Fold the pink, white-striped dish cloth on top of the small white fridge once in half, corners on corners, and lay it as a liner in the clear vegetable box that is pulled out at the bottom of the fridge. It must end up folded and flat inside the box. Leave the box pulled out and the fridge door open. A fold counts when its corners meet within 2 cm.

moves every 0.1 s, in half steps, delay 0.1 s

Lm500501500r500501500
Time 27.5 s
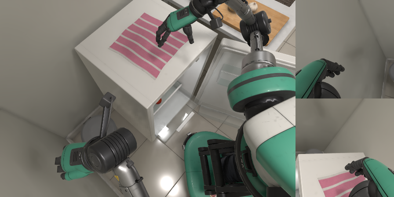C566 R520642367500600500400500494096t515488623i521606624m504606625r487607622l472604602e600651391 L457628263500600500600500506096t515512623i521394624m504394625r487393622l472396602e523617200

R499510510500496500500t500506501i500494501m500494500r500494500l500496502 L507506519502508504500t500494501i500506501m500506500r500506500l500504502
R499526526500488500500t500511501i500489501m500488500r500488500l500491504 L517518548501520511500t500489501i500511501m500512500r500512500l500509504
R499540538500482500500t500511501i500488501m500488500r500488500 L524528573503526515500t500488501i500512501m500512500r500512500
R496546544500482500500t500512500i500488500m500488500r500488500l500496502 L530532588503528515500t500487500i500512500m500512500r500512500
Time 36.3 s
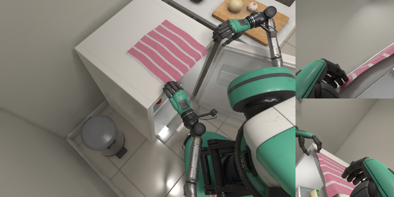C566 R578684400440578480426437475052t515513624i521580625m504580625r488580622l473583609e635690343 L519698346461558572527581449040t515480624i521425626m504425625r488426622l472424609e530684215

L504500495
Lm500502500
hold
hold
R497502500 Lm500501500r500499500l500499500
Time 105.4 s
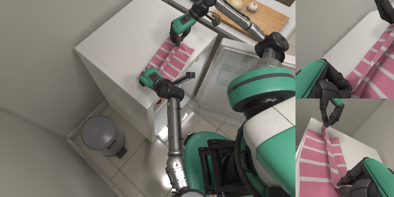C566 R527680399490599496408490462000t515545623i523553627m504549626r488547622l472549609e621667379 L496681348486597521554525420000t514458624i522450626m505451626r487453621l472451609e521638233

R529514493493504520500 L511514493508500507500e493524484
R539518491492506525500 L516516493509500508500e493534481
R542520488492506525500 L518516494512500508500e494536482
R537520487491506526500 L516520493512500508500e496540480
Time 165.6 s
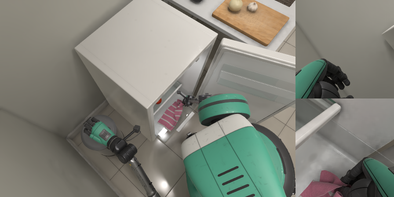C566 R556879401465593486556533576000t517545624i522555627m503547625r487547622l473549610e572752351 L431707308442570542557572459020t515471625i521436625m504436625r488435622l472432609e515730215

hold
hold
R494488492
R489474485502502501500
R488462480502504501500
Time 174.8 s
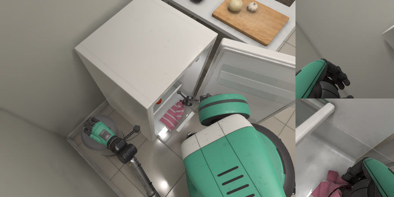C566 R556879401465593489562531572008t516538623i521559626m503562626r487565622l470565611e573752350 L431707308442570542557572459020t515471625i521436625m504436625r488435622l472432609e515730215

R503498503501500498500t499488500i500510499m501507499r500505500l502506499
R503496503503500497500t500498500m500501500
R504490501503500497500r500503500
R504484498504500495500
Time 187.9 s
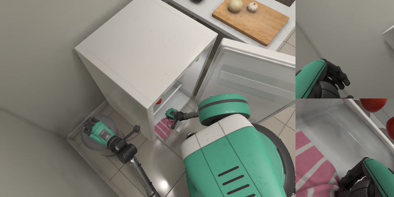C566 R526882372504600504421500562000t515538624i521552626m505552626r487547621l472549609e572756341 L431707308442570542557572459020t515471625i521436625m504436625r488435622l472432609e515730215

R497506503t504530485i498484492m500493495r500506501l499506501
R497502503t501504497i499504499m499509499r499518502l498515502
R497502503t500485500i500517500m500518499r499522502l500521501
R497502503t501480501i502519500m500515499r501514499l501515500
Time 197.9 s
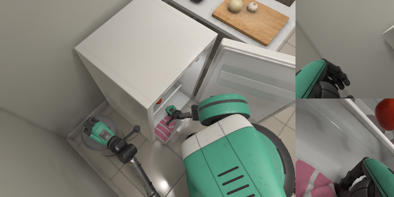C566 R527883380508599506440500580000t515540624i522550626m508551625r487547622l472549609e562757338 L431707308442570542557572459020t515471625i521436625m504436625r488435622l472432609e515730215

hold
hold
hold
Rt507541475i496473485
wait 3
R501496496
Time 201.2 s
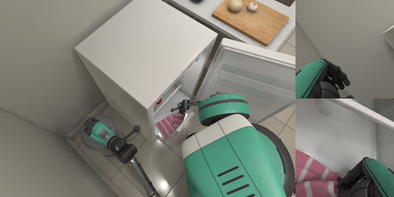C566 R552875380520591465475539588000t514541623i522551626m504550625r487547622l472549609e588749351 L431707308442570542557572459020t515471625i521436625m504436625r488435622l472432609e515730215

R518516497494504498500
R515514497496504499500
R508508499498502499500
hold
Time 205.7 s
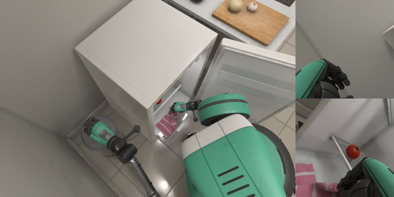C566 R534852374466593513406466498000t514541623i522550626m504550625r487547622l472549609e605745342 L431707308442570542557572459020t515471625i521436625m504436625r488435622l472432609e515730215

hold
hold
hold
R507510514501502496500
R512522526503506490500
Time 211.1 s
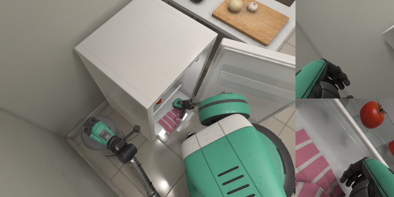C566 R543869387517598503418513556026t515526624i521568625m504567625r488568621l472569609e595747350 L431707308442570542557572459020t515471625i521436625m504436625r488435622l472432609e515730215

R479498497498530509500
R489500498499518504500
hold
hold
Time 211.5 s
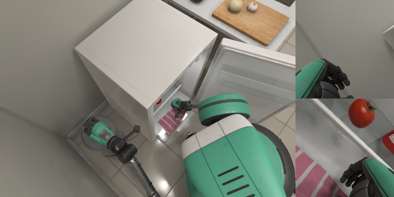C566 R540868387513599498429510570026t515526624i521568625m504567625r488568621l472569609e593750344 L431707308442570542557572459020t515471625i521436625m504436625r488435622l472432609e515730215

hold
R495512496498500499500t500505500i500495500m500496500r500496500l500495500
R491526492
R489534491498498499500t500505500i500494500m500496500r500496500l500495500
R491538489t500502500i500498500r500496500
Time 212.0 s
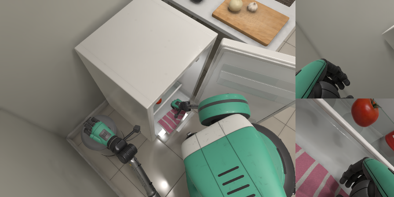C566 R539871386513599498429511570020t515529624i521564626m504564625r488565621l472566609e590752343 L431707308442570542557572459020t515471625i521436625m504436625r488435622l472432609e515730215

R492540491t501510497i500494498m500498499
R495542488t500501500i500499500m500499500r500499500
R496532489498500499500t500506498i500496499m500499500r500499500
R498518490t501515495i500492497m500496499
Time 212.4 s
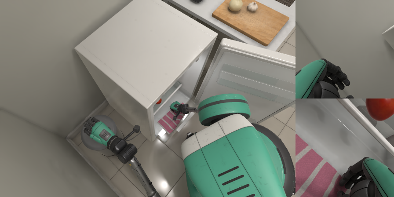C566 R538880385514599497429512569009t516536623i521559625m504562624r488562621l472563609e575756339 L431707308442570542557572459020t515471625i521436625m504436625r488435622l472432609e515730215

R501510498t500498501i500501500m500499500
R500506497t500494502i500503501m500501501r500498500l500498500
R497502495502500501500t499491503i500504502m500503501r500499500l500499500
R496502489503500503500t500494501i500506502m500503501r500502500l500502500
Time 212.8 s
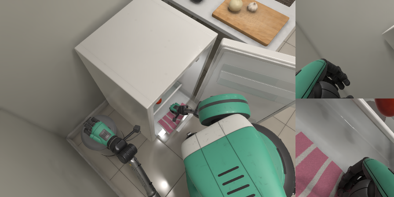C566 R537883383514599497429512569005t516537623i521556624m504560624r488561621l472563609e567756339 L431707308442570542557572459020t515471625i521436625m504436625r488435622l472432609e515730215

R496502486502500504500t500493501i500510502m500505501r500506500l500506500
R498502487502500504500t500496501i500508502m500503501r500504500l500503500
R499502486t500493500i501514502m500508501r500507500l500506500
R499502486502500501500t500498500i501511502m500504501r500501500l501501500
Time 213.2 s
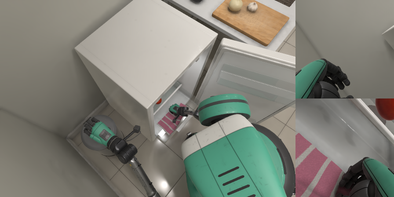C566 R536883381511599499429509569016t515530625i520558624m504563625r488564621l472567609e567757337 L431707308442570542557572459020t515471625i521436625m504436625r488435622l472432609e515730215

R499502486500502503500t500494499i501517501m500510500r500506500l501506500
R496502486t500499500i501513502m500505501r500501500l500501500
R496504486499500502500t500494500i501517501m500510500r500506500l500506500
R496504486t500496500m500506500r500503500l500503500
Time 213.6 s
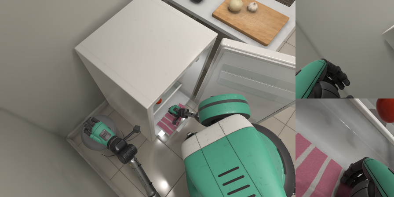C566 R535883379509600500429507570030t515525624i521569624m504571625r488570621l473571610e569758333 L431707308442570542557572459020t515471625i521436625m504436625r488435622l472432609e515730215

R496504486499500502500t500492500i501518500m500510500r500507500l500508500
R496504486t500496500i502513500m500505500r500503500l500503500
R496504486t500493500i502515500m500508500r500507500l500507500
R498504487498500499500i502510500
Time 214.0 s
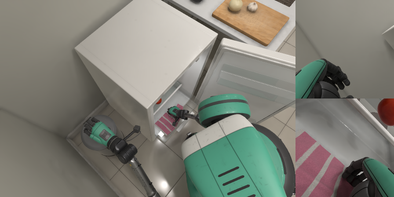C566 R534883376507600500429505570048t515519624i521582625m504581625r488576621l472578610e569758331 L431707308442570542557572459020t515471625i521436625m504436625r488435622l472432609e515730215

R496504486499500502500t500494500i502510500m500506500r500507500l500506499
R496504486t500495500m500504500l500504499
R496504486t500494500i501507500m500504500r500505500l501503500
R498504487i501504500m500501500
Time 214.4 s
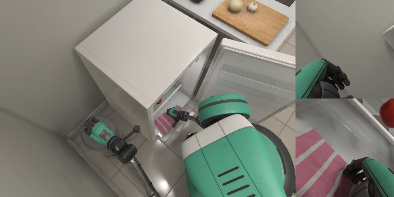C566 R533883374506600500429504570063t515512624i521591625m504589625r488583621l472584609e569759329 L431707308442570542557572459020t515471625i521436625m504436625r488435622l472432609e515730215

Ri501501500l500501500
R498504496t501507500i500497501r500499500
Rt501518499i500490501m500495501r500499500
R503504497498500499500t502527496i500484501m500492501
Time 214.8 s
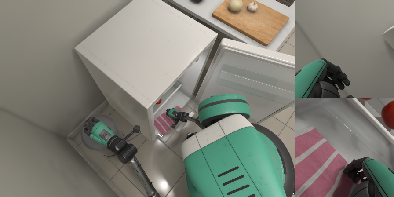C566 R532883373506600500429504570067t515510624i521593625m504591624r488585621l473586609e569759327 L431707308442570542557572459020t515471625i521436625m504436625r488435622l472432609e515730215

Rt501524495i500483500m500492500r500499500l500499500
Rt501511497m500492499r500494500l500495500
Rt500500501i500492499m500493499r500491500l500492500
Rt499495502m500495500r500491500l500491500
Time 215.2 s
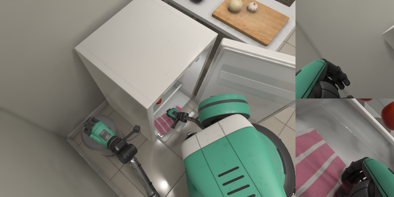C566 R532883372505600501429503570027t517537620i521577625m504582625r488583621l473584609e569759327 L431707308442570542557572459020t515471625i521436625m504436625r488435622l472432609e515730215

Rt499494502i500498500r500493500
Rm500498500l500496500
Rt500496501
Ri500501500r500499500
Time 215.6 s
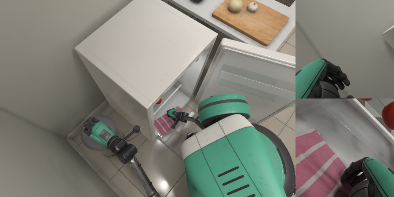C566 R532883372505600500429503570029t516531623i520574625m504576624r488573621l473575609e569759327 L431707308442570542557572459020t515471625i521436625m504436625r488435622l472432609e515730215

Rt500498501m500500501r500499500l500499500
hold
Rt500499501
Rr500499500l500499500
R504502501497500497500t500499500
R502500504492500493500l500499500
R499498504489500488500t500499500i501501501
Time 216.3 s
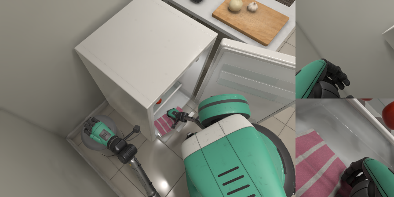C566 R532883372506600500428504570032t516528624i520574624m504576625r488571621l472573609e569759328 L431707308442570542557572459020t515471625i521436625m504436625r488435622l472432609e515730215

R502498501489500488500t499494501i501504501m500503501r500504500l500503501
Ri500501501m500500501r500503500l500503500
R503502497497502497500t500487500i500506500m500505500r500509500l500509500
R502502494t500495500i500501500m500499500r500502500l500503500
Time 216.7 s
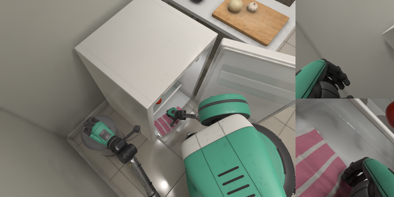C566 R531882373511599494429512569037t515523625i521575625m504576625r488574621l472575610e573758332 L431707308442570542556572459020t515471625i521436625m504436625r488435622l472432609e515730215

R502502491500500500500t500492500i500507501m500505500r500506500l500506500
R501502493t500498500i500504501m500502500r500501500l500501500
R501502493500500500500t500493500i501510500m500509500r500507500l500506500
R501502493500500500500t500499500i501506500m500503500r500501500l500501500
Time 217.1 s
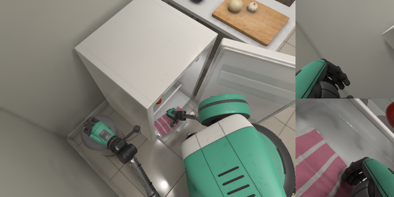C566 R531882372511599494429512569049t515515625i520578625m504579625r488579622l472582610e574758331 L431707308442570542557572459020t515471625i521436625m504436625r488435622l472432609e515730215

R499502492t500494500i501512500m500507500r500506500l500505500
R501502493500500500500t500498500i501507500m500503500r500502500l500502499
R499504492502500501500t500493500i501512499m500509500r500507500l500506499
R499504492t500497500i501508500m500505500r500503500l500503499
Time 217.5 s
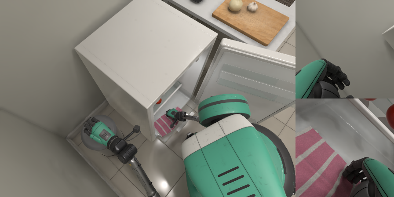C566 R531882370510599495429511569061t515510625i521586625m504586625r488585622l472587610e574758329 L431707308442570542557572459020t515471625i521436625m504436625r488435622l472432609e515730215

R502502491500500500500t500492500i501512499m500510500r500508500l500506498
R504502493t500496500i501507499m500506500r500504500l501502499
Rt500491500i501511499m500510500r500508500l500507497
R501502496t500488499i501514497m500514499r500510500l499512495
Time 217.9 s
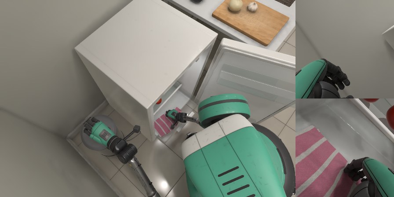C566 R531882369509600496429509570078t515503625i521597625m504595625r487592622l473590609e574759326 L431707308442570542557572459020t515471625i521436625m504436625r488435622l472432609e515730215

Rt501486498i500513497m500518499r500513500l499511495
Ri500510496m500514499r500510500
Ri499498501m500509499l500505497
Ri499493503m500502500
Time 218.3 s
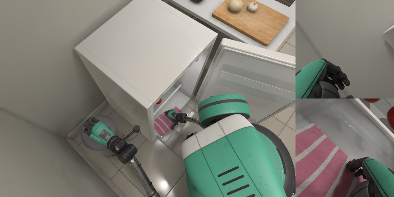C566 R531882368509600497429509570096t515489623i522613621m504613624r487606622l472601604e574759326 L431707308442570542557572459020t515471625i521436625m504436625r488435622l472432609e515730215

Rm500498501
Ri500498501m500496501
Rm500495502
Ri500498501m500493502
Rm500492502
Ri500499500m500492501
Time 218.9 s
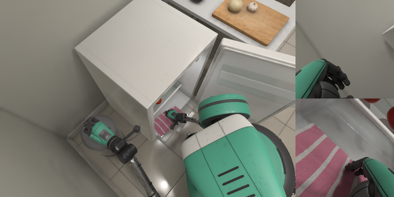C566 R531882368509600497429509570096t515487623i521606624m504613624r487607622l472604602e574759326 L431707308442570542557572459020t515471625i521436625m504436625r488435622l472432609e515730215

Rm500493501
Ri500501499m500494501
Ri500501500m500494502
hold
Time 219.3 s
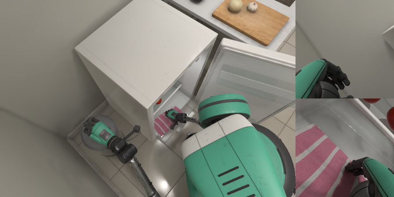C566 R531882369509600497429509570096t515488623i521605624m504607625r487607622l472604602e574759326 L431707308442570542557572459020t515471625i521436625m504436625r488435622l472432609e515730215

hold
hold
R499484507
R497464513t499503501i500497501m501494501r500496500l500498501e564488526
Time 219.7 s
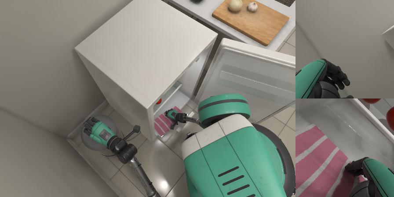C566 R531882369509600497429508570096t516488623i521606624m504606626r487607622l472604602e574759326 L431707308442570542557572459020t515471625i521436625m504436625r488435622l472432609e515730215

R499450523m500498500e574480540
R505446534501500498500t500507501m500500499r500498500l500499501e566476543
R515458544503500500500t500507501i500494501m500498499r500496500l500499501e547478543
R522474548t500506500i500492500m500495499r500493500l500496502e531482540
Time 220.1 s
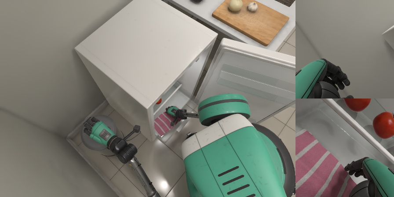C566 R531872374510599497429509570095t515492624i521603625m504601626r487604622l472603603e588755332 L431707308442570542556572459020t515471625i521436625m504436625r488435622l472432609e515730215

R526486546t500505500i500490500m500491500r500489500l500492504e517486536
R525492542t500504500i500497499m500495500r500496500l500493504e509488529
R516496524503500500500m500499500r500496500e503494515
Rt500511501i500495501m500498500e502498504
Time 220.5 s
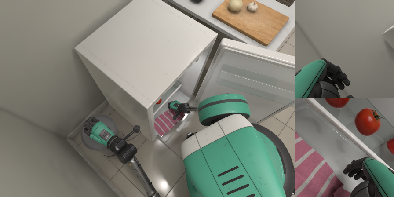C566 R536868383510600498429508570079t515499624i521592625m504594625r487594622l472596607e592752340 L431707308442570542557572459020t515471625i521436625m504436625r488435622l472432609e515730215

R499498502500500500500t500502500i500498500r500499500
Rt500508500i500495500m500497500r500499500
Rt500497500i500501500m500499500
R501502498500502500500t500499500i500499500m500498500r500498500l500499501
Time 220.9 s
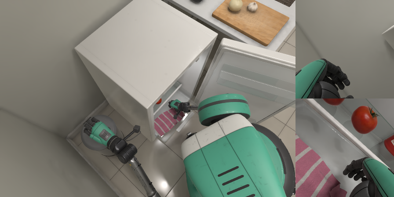C566 R536868385510600498429508570070t515505625i521590625m504592625r488593622l473592608e593751341 L431707308442570542557572459020t515471625i521436625m504436625r488435622l472432609e515730215

R500504497503510503500t500501500i500498500m500499500r500497500
R498508496505520504500t500512500i500493500m500497500r500494500l500496501
R501512496505528504500t500501500i500497500m500496500r500497500
R502512494505528504500t500503500i500497500m500498500r500497500
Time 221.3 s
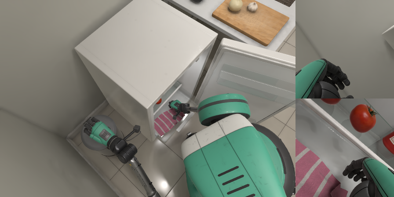C566 R536869384508600499434506575065t515509625i521587626m504590625r488589622l473590609e591753336 L431707308442570542557572459020t515471625i521436625m504436625r488435622l472432609e515730215

R504508493503518503500t501518497i500489499m500493499e478512461
R503502497503506500500t500500499i500499500m500499500e498500499
Rt500493500i500504500m500499500e510494525
R502500501e514492533
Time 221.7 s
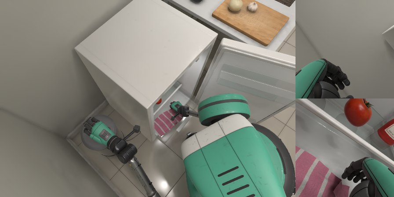C566 R537871383506600501445503584046t516520624i521579625m504584625r488586622l473588609e587756328 L431707308442570542557572459020t515471625i521436625m504436625r488435622l472432609e515730215

Rt500495500e513490537
Re510488540
R502498501e508486543
Re504486545
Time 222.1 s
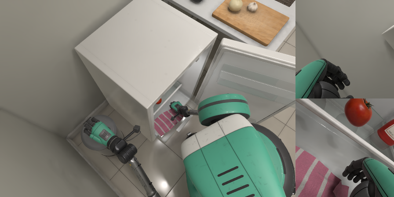C566 R537871384506600501445502583062t515509624i521585625m504585625r488586622l473588609e589754336 L431707308442570542557572459020t515471625i521436625m504436625r488435622l472432609e515730215

R503500500500502500500t500503500i500497500m500497500r500497500l500497500e499488541
R504506498502514501500t500505500i500498500m500499500e491498513
R504512495503524503500t501515499i500493500m500496500r500494500l500495500
R505514491506530502500t500503500i500496500m500496500r500496500
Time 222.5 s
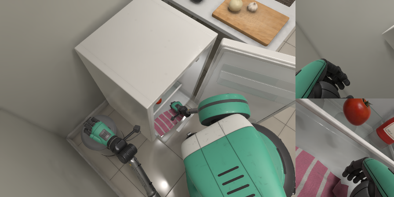C566 R537872384506600502449501586057t515511624i521583625m504583625r488584622l473585609e589752343 L431707308442570542557572459020t515471625i521436625m504436625r488435622l472432609e515730215

R506514490506532502500t500510499i500493500m500495500r500494500l500495500
R506516490504532501500t499499500i500498500m500498500r500498500l500499500e470514480
R506516490504530501500t500501500i500498500m500499500r500497500l500497500e467510490
R505514491504526501500t500507499i500495499m500496499e469508490
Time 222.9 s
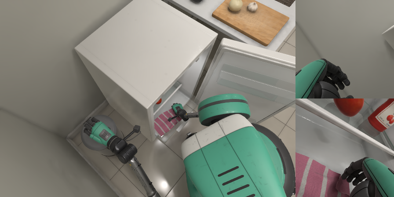C566 R539875382504600504470498595042t515521624i521577625m504579625r488578622l473580609e584755337 L431707308442570542557572459020t515471625i521436625m504436625r488435622l472432609e515730215

R505510494503522500500t500499500i500498500m500498500l500499500e474508488
R504506495501514498500t500502500i500498500l500499500e485504493
Rt500495501i500502501m500499501
Ri500501500
